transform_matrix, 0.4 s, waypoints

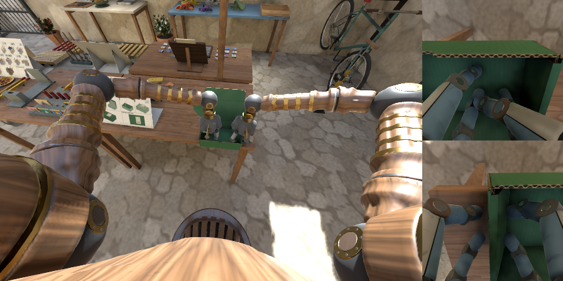R 632 -119 831, 7 4 -100, 72 69 8, 53, tips 0 -35 177, 39 2 177, 2 37 177, -32 0 175. L 624 60 831, 3 -4 -100, -69 73 -5, 0, tips 0 -28 160, 34 -5 189, -1 -36 190, -33 -4 189. Base. Camera 106 7 1540, 56 6 -83, 10 -99 0
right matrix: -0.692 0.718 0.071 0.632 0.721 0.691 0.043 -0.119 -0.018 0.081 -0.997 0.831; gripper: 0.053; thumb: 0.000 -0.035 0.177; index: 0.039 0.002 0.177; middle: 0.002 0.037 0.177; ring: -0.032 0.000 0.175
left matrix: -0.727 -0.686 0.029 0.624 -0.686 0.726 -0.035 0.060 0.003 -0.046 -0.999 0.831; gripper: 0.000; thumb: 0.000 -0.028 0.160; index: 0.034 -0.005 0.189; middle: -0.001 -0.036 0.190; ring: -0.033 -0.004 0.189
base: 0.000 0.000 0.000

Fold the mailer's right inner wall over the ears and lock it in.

right matrix: -0.692 0.719 0.066 0.633 0.720 0.694 -0.001 -0.125 -0.047 0.047 -0.998 0.826; gripper: 0.032; thumb: 0.000 -0.028 0.174; index: 0.025 0.000 0.172; middle: 0.000 0.022 0.172; ring: -0.023 0.000 0.172
left matrix: -0.721 -0.693 -0.004 0.619 -0.693 0.720 -0.039 0.064 0.030 -0.026 -0.999 0.818; thumb: 0.000 -0.026 0.162; index: 0.033 -0.002 0.190; middle: -0.001 -0.036 0.191; ring: -0.037 0.010 0.190
